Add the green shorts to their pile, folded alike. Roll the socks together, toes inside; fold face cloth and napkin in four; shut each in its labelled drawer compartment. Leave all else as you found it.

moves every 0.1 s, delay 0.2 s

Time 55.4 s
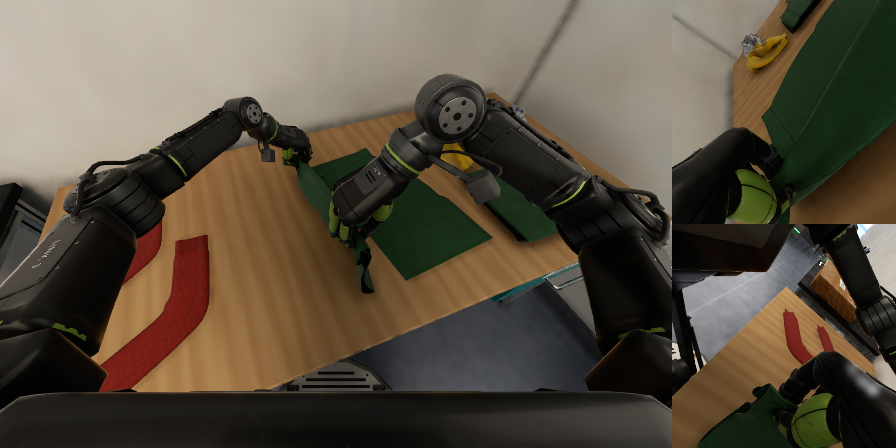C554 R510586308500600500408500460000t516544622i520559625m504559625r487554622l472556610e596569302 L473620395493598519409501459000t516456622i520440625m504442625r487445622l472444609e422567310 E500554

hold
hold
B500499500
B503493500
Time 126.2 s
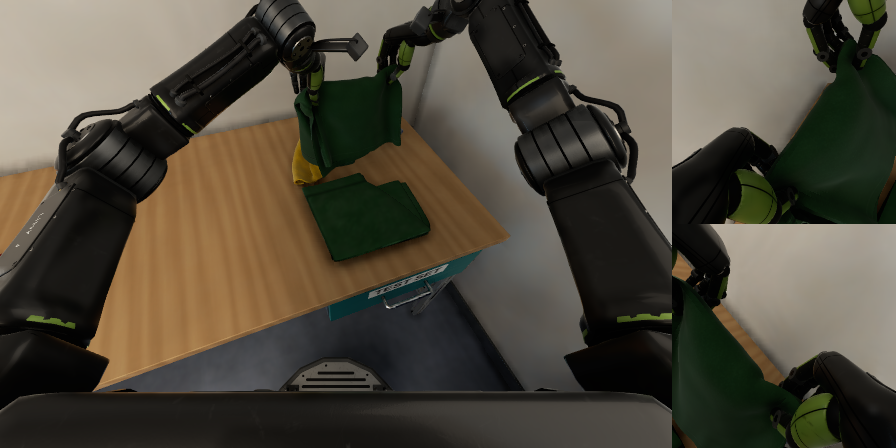C554 R531568408490598514436482575003t518543622i522562626m505560625r487555622l473556609e573548315 L489571393497598518486517402003t517459623i520440626m503441625r487446622l472446609e429552315 E500554

hold
hold
hold
hold
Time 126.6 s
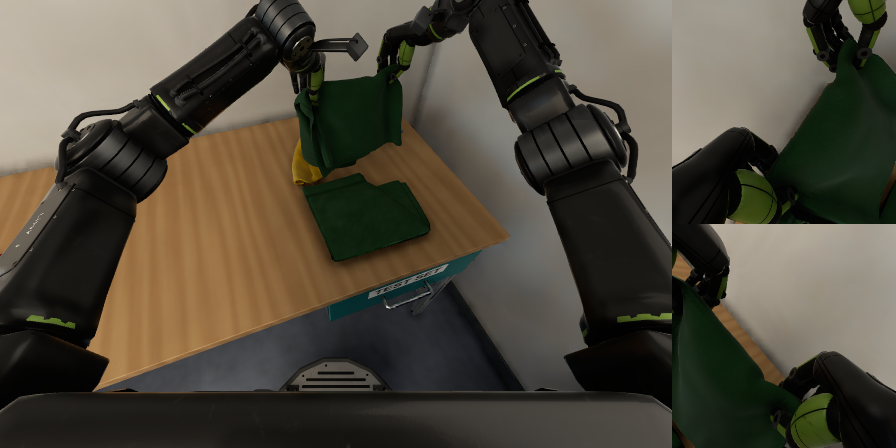C554 R531568408490598514436482575003t518543622i522562626m505560625r487555622l473556609e572548315 L489571393497598518486517402003t517459623i520440626m503441625r487446622l472446609e429552315 E500554

hold
hold
hold
hold
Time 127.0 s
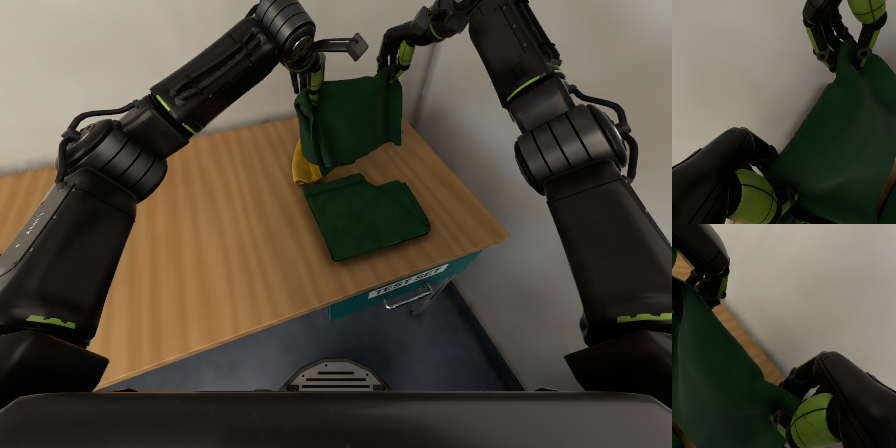C554 R531568408490598514436482575003t518543622i522562626m505560625r487555622l473556609e572548315 L489571393497598518486517402003t517459623i520440626m503441625r487446622l472446609e429552315 E500554

hold
hold
hold
hold
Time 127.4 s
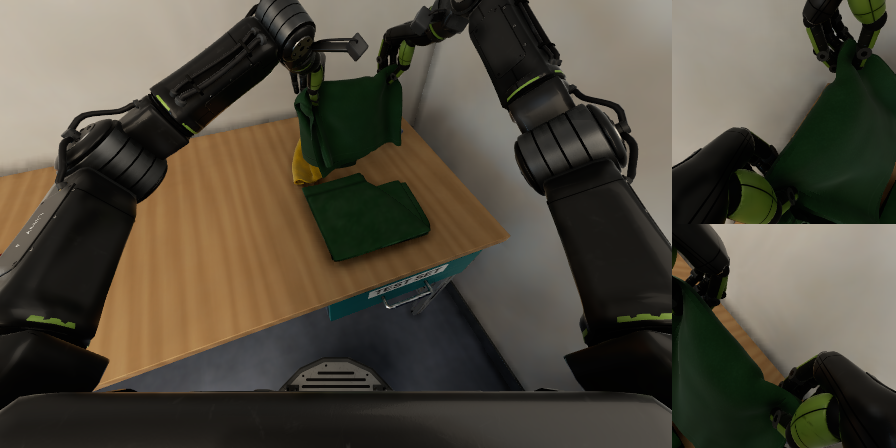C554 R531568408490598514436482575003t518543622i522562626m505560625r487555622l473556609e572548315 L489571393497598518486517402003t517459623i520440626m503441625r487446622l472446609e429552315 E500554

hold
hold
hold
hold
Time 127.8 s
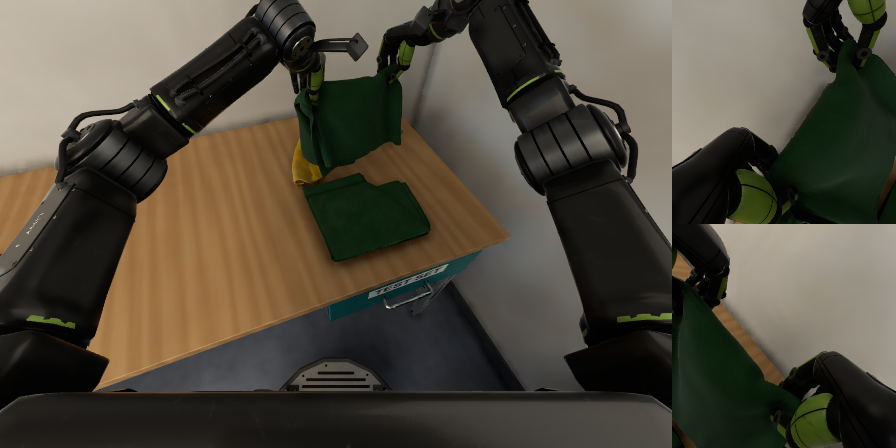C554 R531568408490598514436482575003t518543622i522562626m505560625r487555622l473556609e572548315 L489571393497598518486517402003t517459623i520440626m503441625r487446622l472446609e429552315 E500554

hold
hold
hold
hold
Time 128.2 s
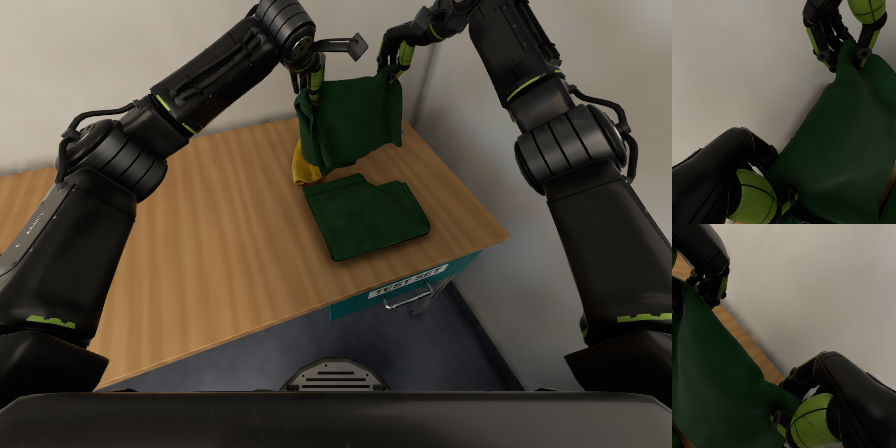C554 R531568408490598514436482575003t518543622i522562626m505560625r487555622l473556609e572548315 L489571393497598518486517402003t517459623i520440626m503441625r487446622l472446609e429552315 E500554

hold
hold
hold
hold
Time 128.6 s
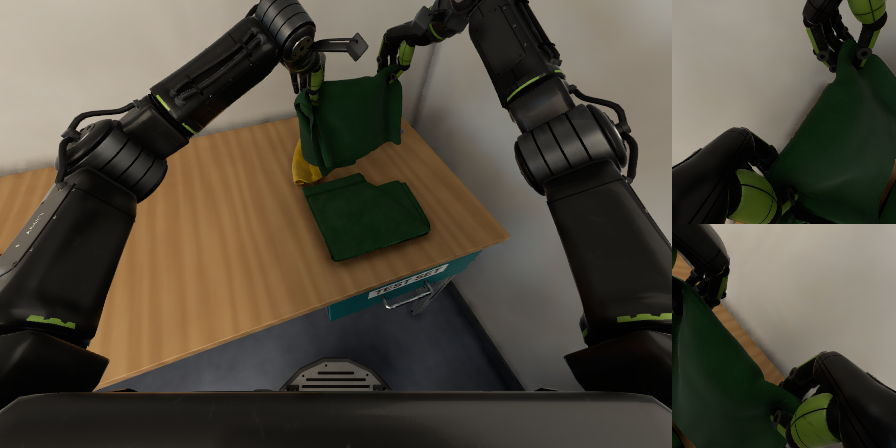C554 R531568408490598514436482575003t518543622i522562626m505560625r487555622l473556609e572548315 L489571393497598518486517402003t517459623i520440626m503441625r487446622l472446609e429552315 E500554

hold
hold
hold
hold
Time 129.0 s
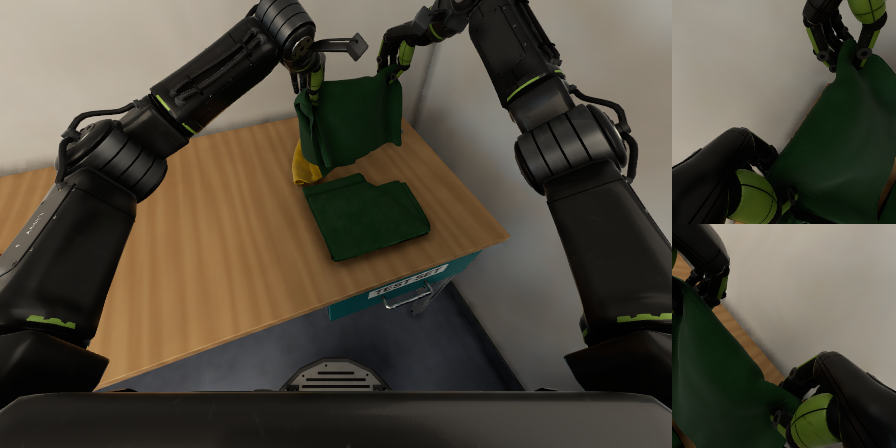C554 R531568408490598514436482575003t518543622i522562626m505560625r487555622l473556609e572548315 L489571393497598518486517402003t517459623i520440626m503441625r487446622l472446609e429552315 E500554

hold
hold
hold
hold
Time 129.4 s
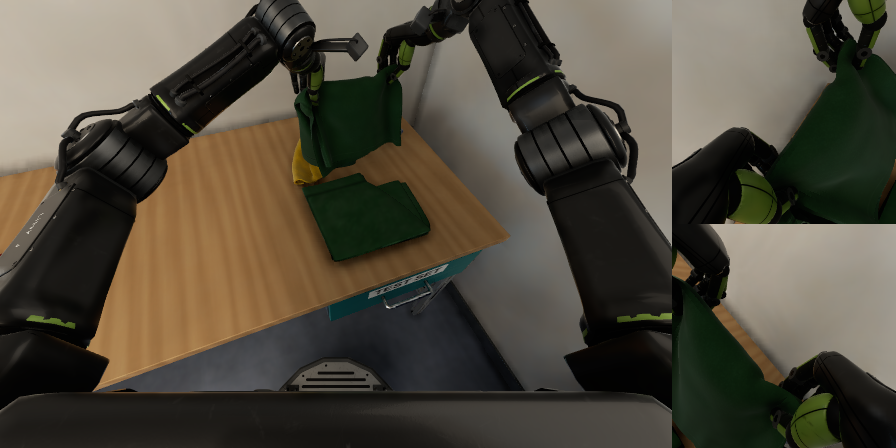C554 R531568408490598514436482575003t518543622i522562626m505560625r487555622l473556609e572548315 L489571393497598518486517402003t517459623i520440626m503441625r487446622l472446609e429552315 E500554

R499501496 L499501497
R499505494501500501500 L498503494
R498508491 L497506491
R497509488 L497508488500501500500
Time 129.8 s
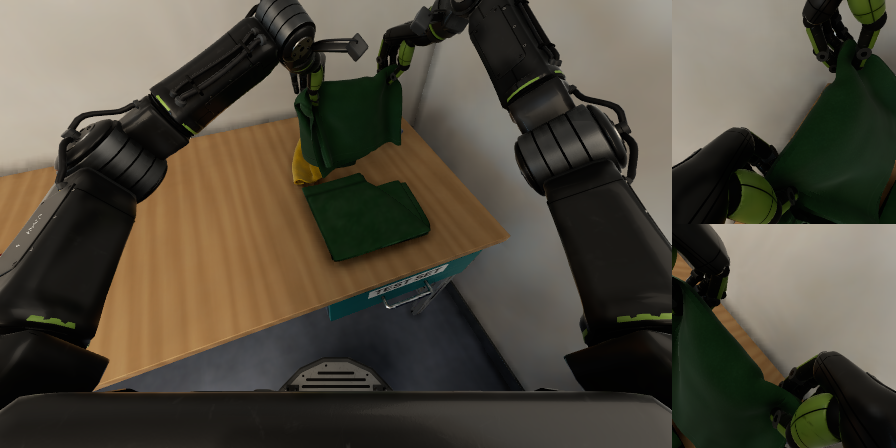C554 R531569408489598514436482575003t518543622i522562626m505560625r487555622l473556609e573548315 L489572392497598518486517402003t517459623i520440626m503441625r487446622l472446609e429552315 E500554

R497510486501500500500 L497509487
R497510485 L496509486501500500500
R497509486501500501500 L497509485
R497508486e512509494 L496509486
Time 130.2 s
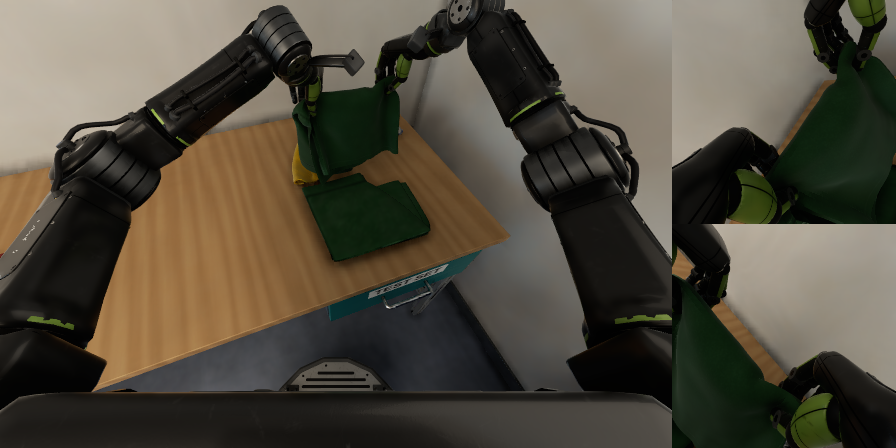C554 R530573404489598515437481575003t518543622i522562626m505560625r487555622l473556609e579555313 L488575389497598518486517403003t517459623i520440626m503441625r487446622l472446609e425556313 E500554

R497508486501500500500 L497509486501500501500
R498509486501500500500 L498509485
R500509486501500501500 L500509485
R502509486501500501500 L501509487501500500500
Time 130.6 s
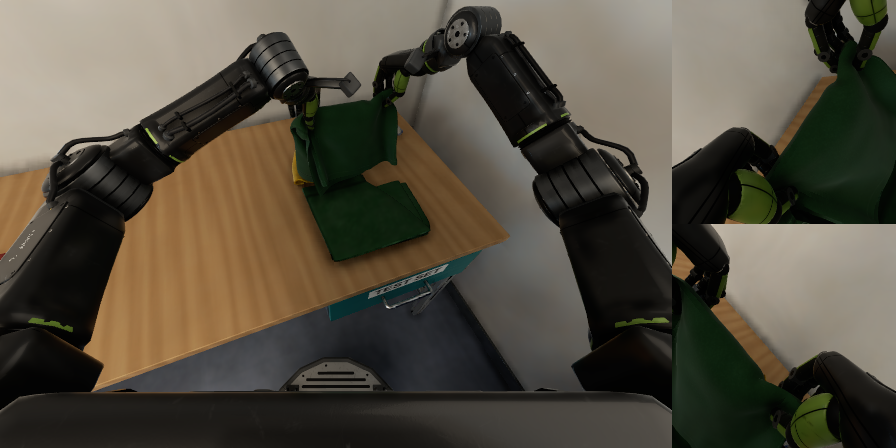C554 R529578398488598517437479575003t518543622i522562626m505560625r487555622l473556609e585560310 L487580383497598520486519403003t517459623i520440626m503441625r487447622l472446609e420560311 E500554

R504510487502500500500 L503509488
R505510488 L506510488501500501500
R507510489501500501500 L507510488502500501500
R508510490502500501500 L508510489
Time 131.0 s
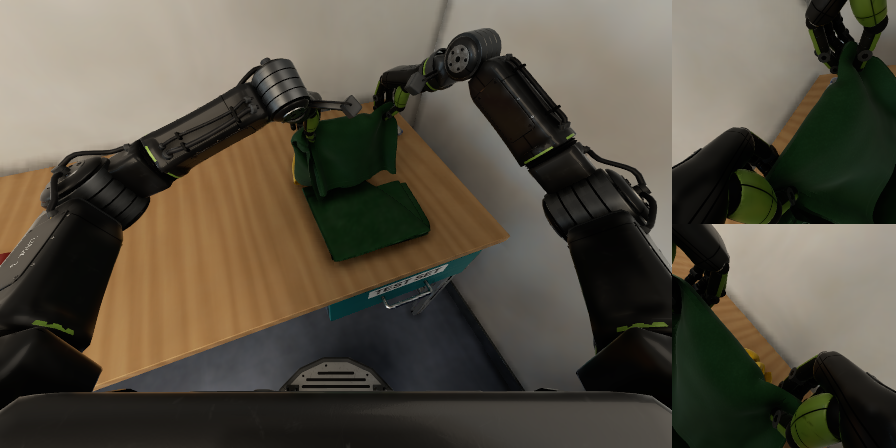C554 R530583393487597519437477574003t518543622i522562626m505560625r487555622l473556609e591566306 L487585377496598521486520403003t517459623i520440626m503441625r487447622l472446609e418563310 E500554

R508510490 L508511490501500501500
R509510490501500500500 L509510490502500501500
R509510490502500500500 L509510490
R509510491502500501500 L509510490502500500500
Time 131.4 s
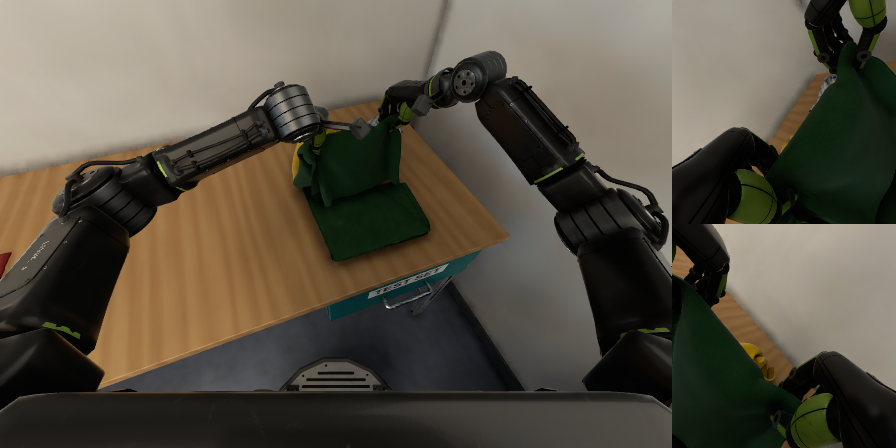C554 R533588389486597521437475574003t518543622i522562626m505560625r487555622l473556609e596570302 L491590373495597523486522404003t517459623i520440626m503441625r487447622l472446609e420567310 E500554

R510510491 L510509491
R511509492501500500500 L511509491501500501500
R510508492502500500500 L510509491501500501500
R511509492 L510508492502500500500
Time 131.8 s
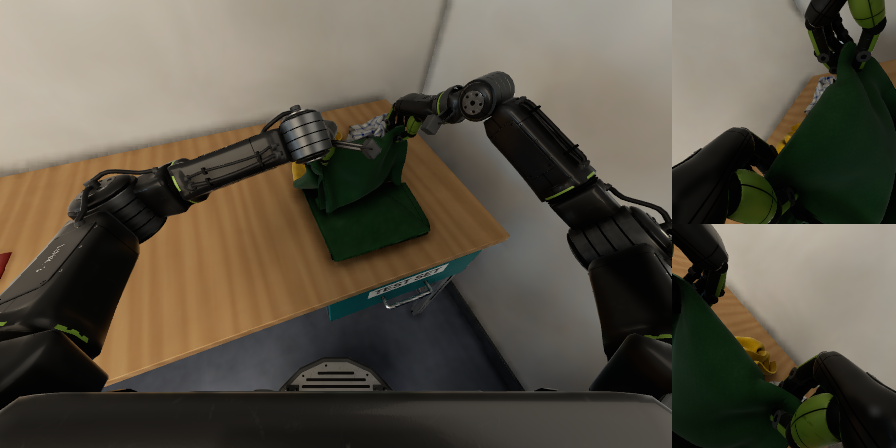C554 R537593385486596523438473573003t518543622i522562626m505560625r487555622l473556609e601574297 L495595370495596526486525404003t517459623i520440626m503441625r487447622l472446609e422570310 E500554

R510508493501500501500 L510507493
R508506494501500501500 L508507494501500500500
R505504495501500500500 L506505495
R504502496 L503503496501500500500
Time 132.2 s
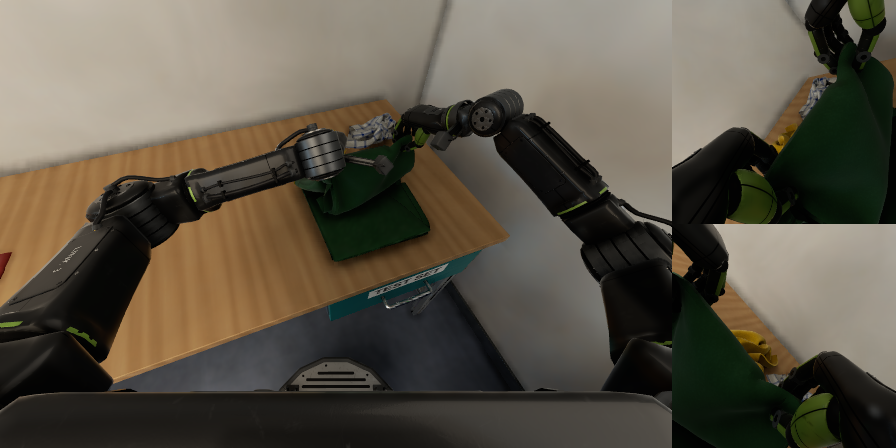C554 R542597383485596525438472573003t518543622i522562626m505560625r487555622l473556609e605576292 L499599367494596527485526405003t517459623i520440626m503441625r487447622l472446609e425573310 E500554

R502500498 Le501498501
hold
R499499499 L499498499
hold
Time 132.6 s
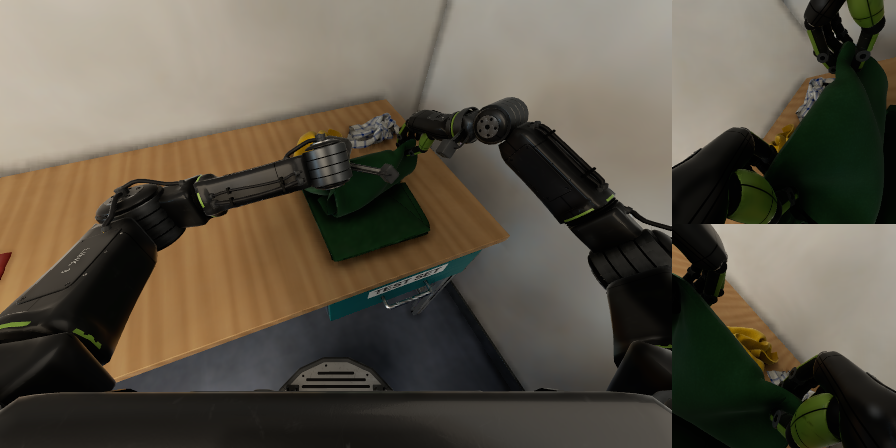C554 R544599381485595526438471573003t518543622i522562626m505560625r487555622l473556609e607577290 L502601366494596528485527405003t517459623i520440626m503441625r487447622l472446609e427574310 E500554

hold
hold
hold
R498498499501500500500
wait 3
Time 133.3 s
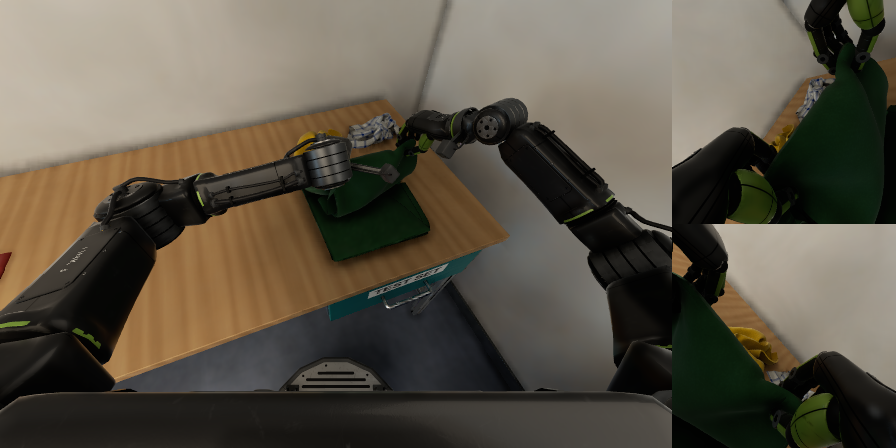C554 R544600381485595526438470572003t518543622i522562626m505560625r487555622l473556609e607577290 L502601366494596528486527405003t517459623i520440626m503441625r487447622l472446609e427574310 E500554

hold
R500501497 L500501496501500500500
R502504494501501500500 L501504493
R503507490502501500500 L502507490502499501500
R504509488502500500500 L504509487502498501500
R504511487502500501500 L504510486502498500500
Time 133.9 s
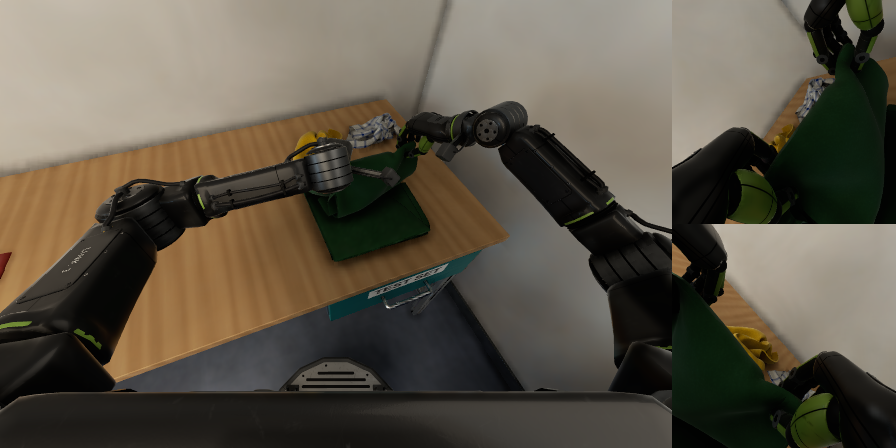C554 R545601380484595527438470573003t518543622i522562626m505560625r487555622l473556609e608578288 L503602364493595529486528405003t517459623i520440626m503441625r487447622l472446609e427575309 E500554

R504511487502501501500 L503510486503498500500
R503511487502501501500 L503510486503498500500
R503511487502500500500 L503510486503498500500
R503511487502500500500 L503510487
